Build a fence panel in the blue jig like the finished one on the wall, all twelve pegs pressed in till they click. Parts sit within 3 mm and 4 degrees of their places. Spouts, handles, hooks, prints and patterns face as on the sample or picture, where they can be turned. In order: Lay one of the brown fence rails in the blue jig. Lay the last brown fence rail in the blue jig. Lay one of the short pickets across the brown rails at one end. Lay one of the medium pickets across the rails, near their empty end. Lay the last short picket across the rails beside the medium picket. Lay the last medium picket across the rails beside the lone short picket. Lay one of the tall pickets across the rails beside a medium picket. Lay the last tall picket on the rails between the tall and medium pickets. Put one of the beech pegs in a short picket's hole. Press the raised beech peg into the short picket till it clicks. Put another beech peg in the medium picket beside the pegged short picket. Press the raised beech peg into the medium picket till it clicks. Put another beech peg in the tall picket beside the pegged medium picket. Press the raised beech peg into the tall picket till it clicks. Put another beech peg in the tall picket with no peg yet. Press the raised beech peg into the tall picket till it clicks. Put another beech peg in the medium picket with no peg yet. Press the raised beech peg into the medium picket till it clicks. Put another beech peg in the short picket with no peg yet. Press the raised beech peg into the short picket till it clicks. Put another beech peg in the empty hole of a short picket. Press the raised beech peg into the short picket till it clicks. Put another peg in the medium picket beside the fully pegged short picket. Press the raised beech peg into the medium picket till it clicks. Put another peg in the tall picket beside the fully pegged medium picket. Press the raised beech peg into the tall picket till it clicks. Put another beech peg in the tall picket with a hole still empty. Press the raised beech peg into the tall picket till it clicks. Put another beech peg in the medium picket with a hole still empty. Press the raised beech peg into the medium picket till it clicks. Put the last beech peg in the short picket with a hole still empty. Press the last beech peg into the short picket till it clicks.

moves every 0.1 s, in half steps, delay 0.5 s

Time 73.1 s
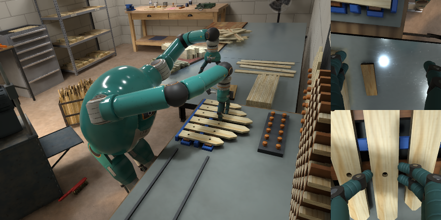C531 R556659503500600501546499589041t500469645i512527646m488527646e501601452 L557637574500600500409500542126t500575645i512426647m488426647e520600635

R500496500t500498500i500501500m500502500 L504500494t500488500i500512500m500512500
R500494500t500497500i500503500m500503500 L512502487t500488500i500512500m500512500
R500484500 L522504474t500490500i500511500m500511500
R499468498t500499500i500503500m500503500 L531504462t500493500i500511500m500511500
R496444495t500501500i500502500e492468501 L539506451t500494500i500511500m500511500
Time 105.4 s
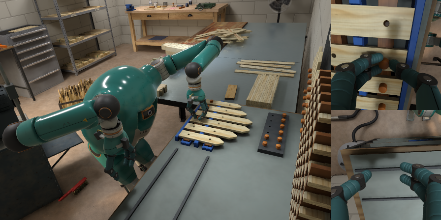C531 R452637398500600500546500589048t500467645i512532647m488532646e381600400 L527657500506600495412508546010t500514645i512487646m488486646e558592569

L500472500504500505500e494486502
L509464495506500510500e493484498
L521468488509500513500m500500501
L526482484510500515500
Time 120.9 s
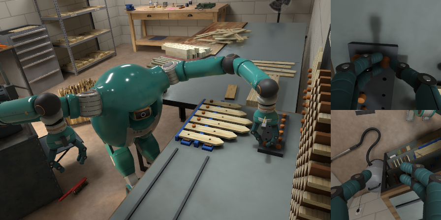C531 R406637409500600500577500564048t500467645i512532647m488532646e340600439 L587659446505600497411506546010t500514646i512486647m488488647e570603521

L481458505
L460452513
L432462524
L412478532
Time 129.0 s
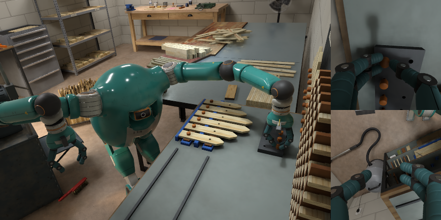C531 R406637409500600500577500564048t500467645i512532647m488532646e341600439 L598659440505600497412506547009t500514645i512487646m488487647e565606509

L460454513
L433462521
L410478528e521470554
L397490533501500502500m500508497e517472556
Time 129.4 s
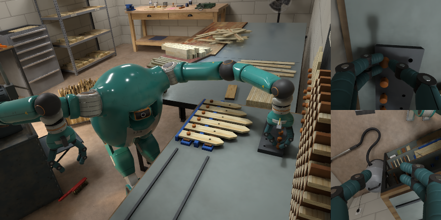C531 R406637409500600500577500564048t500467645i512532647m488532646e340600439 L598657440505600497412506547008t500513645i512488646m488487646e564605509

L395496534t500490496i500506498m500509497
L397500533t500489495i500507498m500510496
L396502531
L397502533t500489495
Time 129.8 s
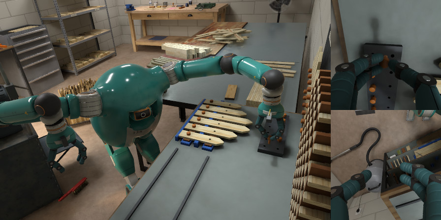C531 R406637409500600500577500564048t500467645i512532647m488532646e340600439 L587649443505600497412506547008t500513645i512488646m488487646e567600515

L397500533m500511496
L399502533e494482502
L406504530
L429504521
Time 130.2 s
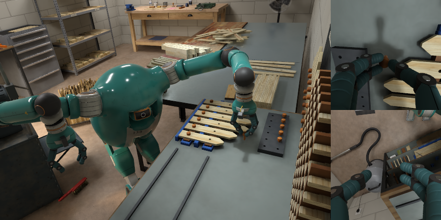C531 R406637409500600500577500564048t500467645i512532647m488532646e340600439 L564647450506600497412506547007t500512645i512488646m488487646e570595525

L456508513t500491496i500506498m500509497
L481506505t500492497i500505498m500508497
L494502502t500493497i500504498
L500500500501500502500m500508497
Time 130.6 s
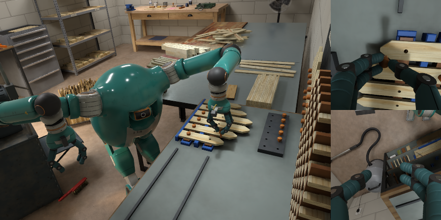C531 R406637409500600500577500564048t500467645i512532647m488532646e341600439 L542647457506600497412507547007t500512645i512488646m488487646e570592527

hold
hold
L503510501496500501500
L503520503492500501500
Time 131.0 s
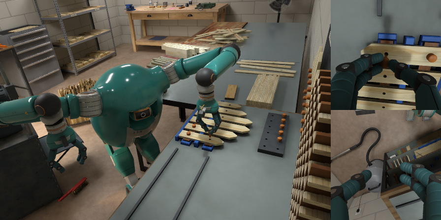C531 R406637409500600500577500564048t500467645i512532647m488532646e341600439 L534649460505600497412506547007t500512645i512488646m488487647e568591526

L503526503
L500526500
L499526498
L500526500t500494498i500503499m500506498
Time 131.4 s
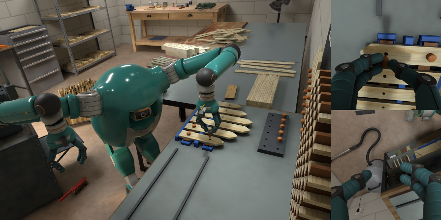C531 R406637409500600500577500564048t500467645i512532647m488532646e340600439 L534649460505600497412505547008t500512645i512488646m488487647e569591526

L500520500t500498500i500501500m500502500
Lt500501500i500499500m500499500
Lt500502500i500498500m500497500
Lt500503500i500497500m500496500
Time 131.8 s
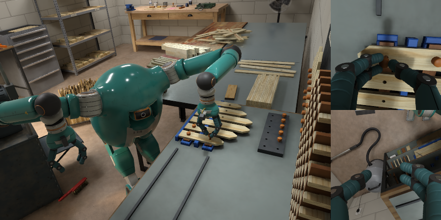C531 R406637409500600500577500564048t500467645i512532647m488532646e340600439 L534654460504600494412507547008t500512645i512488646m488487646e570594527

Lt500504500i500496500m500496500
Lt500506500i500494500m500495500
Li500496501m500497500
L500498500
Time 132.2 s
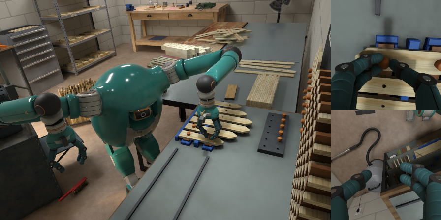C531 R406637409500600500577500564048t500467645i512532647m488532646e340600439 L534657460504600493412507547010t500514645i512487646m488486647e570595527

L500484500501500504500
L504468499505500509500
L514464492509500512500
L524472484511500513500
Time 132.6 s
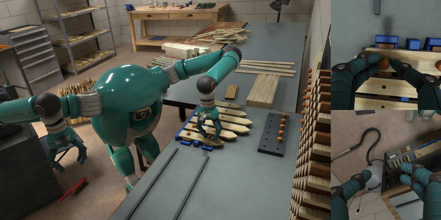C531 R406637409500600500577500564048t500467645i512532647m488532646e340600439 L534657460504600494412507547020t500519645i512482646m488481647e571595527

L526490484511500511500e495500487
L521506488508500510500
L512518493
L504530499503500501500
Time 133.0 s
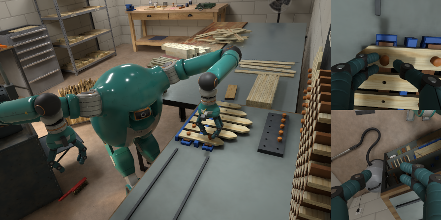C531 R406637409500600500577500564048t500467645i512532647m488532646e340600439 L535653460500600496412502547023t500521645i512480647m488481647e570594527

L500538500
L500542500
L500536500
Lt500501502
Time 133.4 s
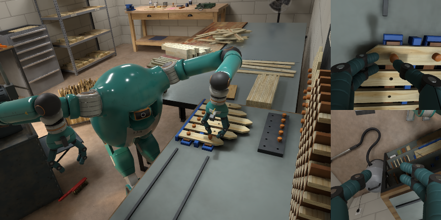C531 R406637409500600500577500564048t500467645i512532647m488532646e341600439 L539651457492600503412491547023t500521645i512480647m488481647e570595525

Lt500503503
Lt500504504
L504526499
L504514499t500504504
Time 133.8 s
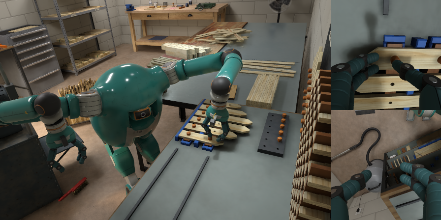C531 R406637409500600499577500564048t500467645i512532647m488532646e341600439 L539656457491600504412490547021t500519643i512480647m488481647e570598524

L506500500t500505504
L525484497
L548472497497500497500
L573472495496498495500t500499499
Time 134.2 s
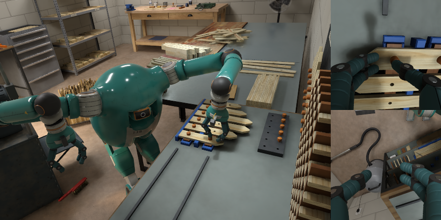C531 R405637409500600500577500564048t500467645i512532647m488532646e340600439 L539656457490599504412489547021t500518644i512480647m488481647e570598524

L593482492497498493500t500498498e503490518
L605494489496500491500t500498498
L605498489495500491500
L606500491495500493500
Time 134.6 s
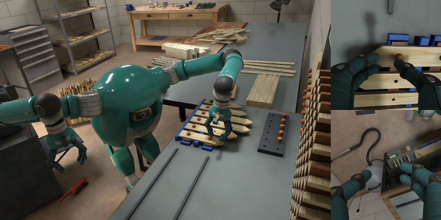C531 R406637409500600500577500564048t500467645i512532647m488532646e340600439 L543653456491600504412490547025t500523648i512480647m488481647e570597524

L606500491497500493500
L606502491497500493500
L606502491496500491500
L600504492496500491500
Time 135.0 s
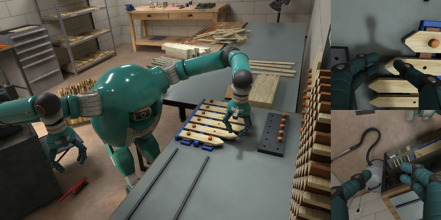C531 R406637409500600500577500564048t500467645i512532647m488532646e341600439 L563650455496600502411496546023t500521646i512480647m488481647e571596528

L589512491
L558526495499500496500
L531534497t500496500i500505500m500504500
L510534498t500495500m500505500
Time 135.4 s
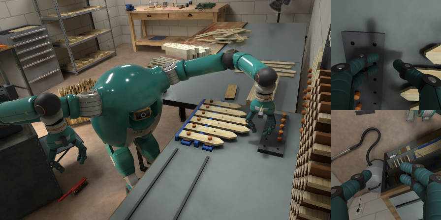C531 R406637409500600500577500564048t500467645i512532647m488532646e341600439 L587650453500600499411501546023t500521646i512480647m488481647e572599527

L502530499t500495500i500505500m500505500
L500518500t500495500i500506500m500505500
Lt500495500i500505500m500505500
Lt500497500i500502500m500502500
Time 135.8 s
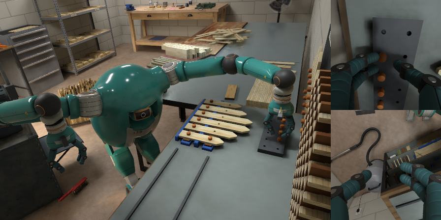C531 R406637409500600500577500564048t500467645i512532647m488532646e340600439 L603655452504600498411504546023t500521646i512481647m488481647e570602521

L500500500t500496498i500503498m500503498
Lt500491496i500507497m500507497
Lt500488494i500509496m500510496
L500498500
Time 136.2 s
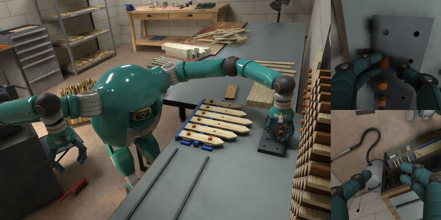C531 R406637409500600500577500564048t500467645i512532647m488532646e341600439 L604660451504600497411505546011t500515646i512487647m488486647e571605521

L500486500t500488495i500509496m500510496
L496472500
L482458505
L465452514i500509497
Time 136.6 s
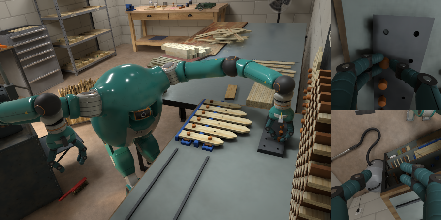C531 R406637409500600500577500564048t500467645i512532647m488532646e341600439 L604660451504600497411505546008t500513645i512488646m488487646e571605521

L435460525e510464548
L412474532
L400488536
L397496538499500503500
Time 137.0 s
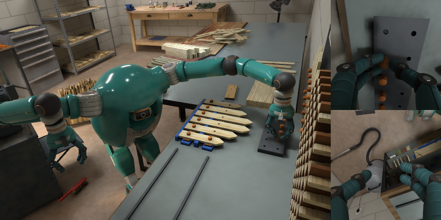C531 R406637409500600500577500564048t500467645i512532647m488532646e341600439 L603656452504600497411505546007t500512645i512489646m488488646e570604521

L399500537
L399500537501502502500
L399500537
L399500537e498484516
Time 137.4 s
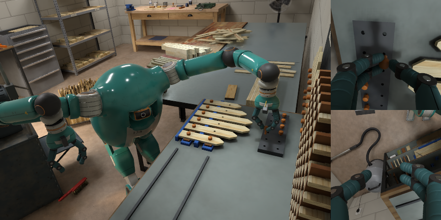C531 R406637409500600500577500564048t500467645i512532647m488532646e341600439 L588648457505600497411506546007t500512645i512489646m488488646e572597530

L400502536e495482510
L410504533
L433508526
L459506516
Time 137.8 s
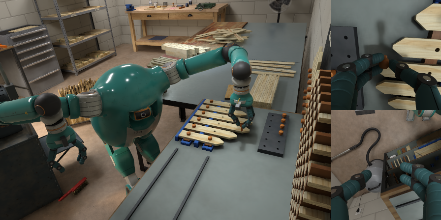C531 R406637409500600500577500564048t500467645i512532647m488532646e340600439 L566647465505600496412506547007t500512645i512489646m488488646e574595540

L479506508
L494502500
hold
hold
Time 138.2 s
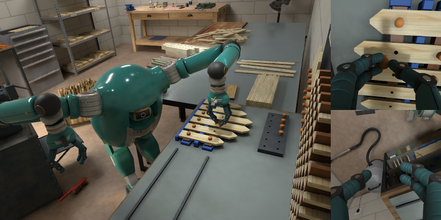C531 R406637409500600500577500564048t500467645i512532647m488532646e340600439 L545648473505600497412506547007t500512645i512489646m488488646e573592542

L500510500
L501520502
L502526499501500497500
L502528499
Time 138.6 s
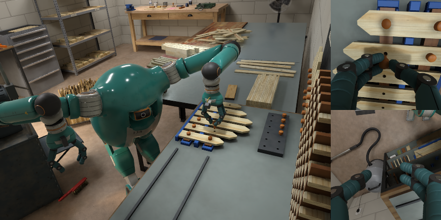C531 R406637409500600500577500564048t500467645i512532647m488532646e341600439 L541649474505600497412506547007t500512645i512489646m488488646e573592542

L500528500500500500500
L500524500t500492496i500507497m500508497
L500516500t500497499i500502499m500503499
L500510500t500501500i500499500m500499500
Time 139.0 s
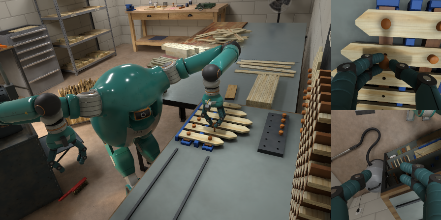C531 R406637409500600500577500564048t500467645i512532647m488532646e340600439 L541651474505600497412506547007t500512645i512489646m488488646e574593542

Lt500502500i500498500m500497500
Lt500503500i500497500m500496500
Lt500504500i500496500m500496500
Lt500505500i500493500m500495500
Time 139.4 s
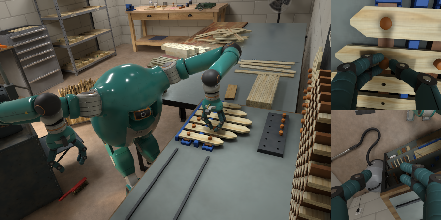C531 R406637409500600500577500564048t500467645i512532647m488532646e340600439 L542656474505600497412506547007t500513645i512489646m488488646e574595541

Lm500497500
L500496500i500497500
L500482500501500504500
L504468499505500507500
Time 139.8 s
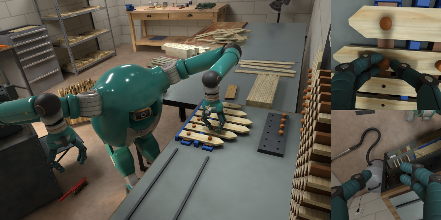C531 R406637409500600500577500564048t500467645i512532647m488532646e340600439 L542657474505600497412506547013t500515645i512486646m488484646e574595541

L514466492506500510500
L522472485508500514500e497490497
L525488486508500514500e498496494
L521504488506500510500e501508491
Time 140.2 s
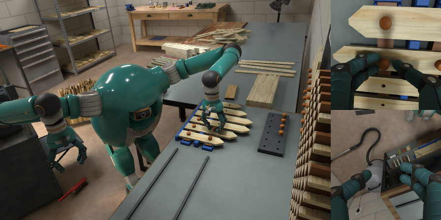C531 R406637409500600500577500564048t500467645i512532647m488532646e340600439 L541657474505600497412506547022t500520645i512481646m488481646e574595541

L512522493
L504530499501500502500
L500538500
L500542500t500501501
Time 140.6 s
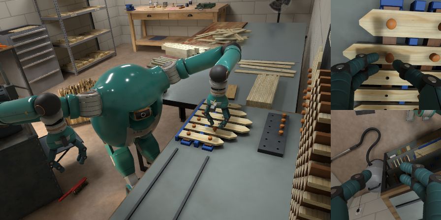C531 R406637409500600500577500564048t500467645i512532647m488532646e340600439 L545650472496600502412496547022t500520645i512481646m488481646e574594541

L500536500t500502502
hold
Lt500505504
Lt500506504
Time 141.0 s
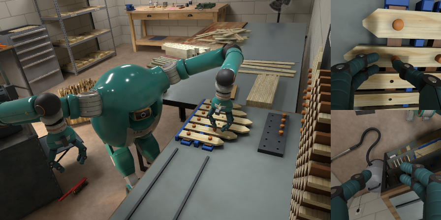C531 R406637409500600500577500564048t500467645i512532647m488532646e341600439 L547654471492600504412491547021t500519644i512481646m488481646e574596539

L504526500t500507505
L503514501
L506500500t500508505
L523486498
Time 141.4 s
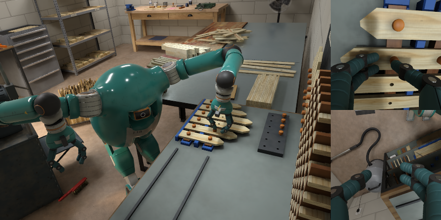C531 R405637409500600499577500564048t500467645i512532647m488532646e341600439 L546656471491600504412490547019t500517643i512481646m488481646e575597539

L544472496498500494500
L569470490495500493500t500500499
L591482486495500493500t500497498e500496506
L603494484497500493500t500496497e501500502
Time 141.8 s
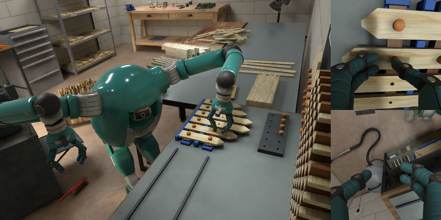C531 R406637409500600500577500564048t500467645i512532647m488532646e341600439 L547655471491599505412490547020t500518645i512481646m488481646e575597539

L606498485495500493500e501504497
L604500486495500493500
L606498485496498491500
L603500484496500491500
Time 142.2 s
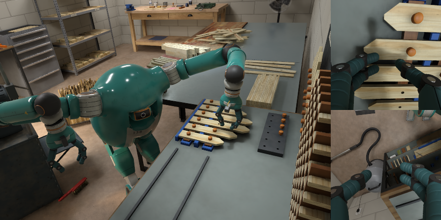C531 R406637409500600500577500564048t500467645i512532647m488532646e341600439 L558651469494600503412493547026t500524648i512481646m488481646e575596541

L603504484497500493500
L597506486497500493500
L588512490497500493500
L559524492
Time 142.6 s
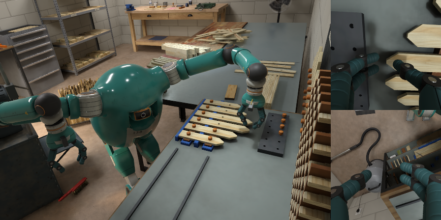C531 R406637409500600500577500564048t500467645i512532647m488532646e341600439 L582650466498600500412498547023t500521645i512481646m488481646e575597540

L528534496t500497500i500503500m500503500
L509534496t500496500i500504500m500504500
L502530499i500504500
L498518501t500496500i500504500m500504500
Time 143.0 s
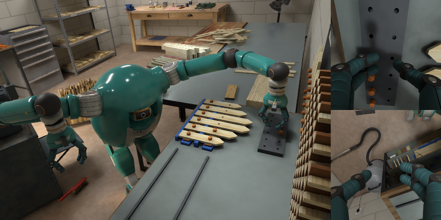C531 R406637409500600500577500564048t500467645i512532647m488532646e341600439 L604651463503600498412504547023t500521645i512481646m488481646e574600534

L500506500t500496500i500504500m500504500
Lt500496500i500504500m500504500
Lt500496500i500504500m500504500
Lt500498499i500501499m500501499
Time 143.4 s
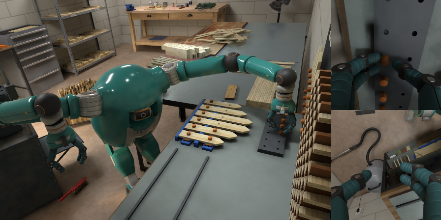C531 R406637409500600500577500564048t500467645i512532647m488532646e341600439 L610658462504600498412505547017t500518645i512483646m488483646e574604530

Lt500494497i500505498m500505498
L500498500t500489495i500508496m500508496
L500488500t500489495i500509497m500509497
L496472501t500489496m500509497
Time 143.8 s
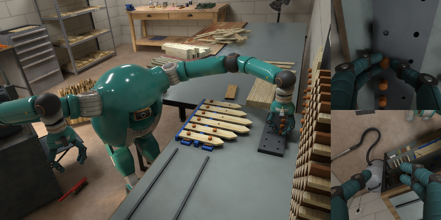C531 R406637409500600500577500564048t500467645i512532647m488532646e341600439 L610659462504600497412505547011t500515645i512487647m488487647e574605530

L481458507
L463452516e501468530
L435460527
L413474536
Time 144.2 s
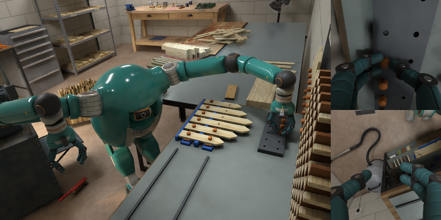C531 R406637409500600500577500564048t500467645i512532647m488532646e341600439 L610659462504600498412505547008t500513644i512488646m488488646e574605530

L404490541
L403498542499500503500
L401500543
L399500543e498486544
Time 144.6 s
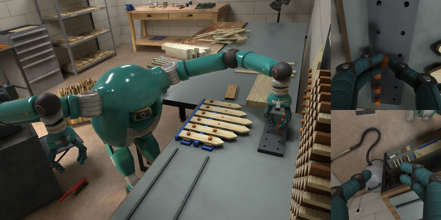C531 R406637409500600500577500564048t500467645i512532647m488532646e341600439 L604650464505600497412506547007t500512645i512488646m488488646e574600534

L401500543
L403500542
L406502540
L411504536
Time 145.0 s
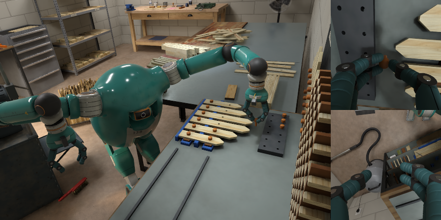C531 R406637409500600500577500564048t500467645i512532647m488532646e341600439 L583648473505600497412506547007t500512645i512488646m488488646e576597548

L432506528
L460508518
L481506507
L494502502
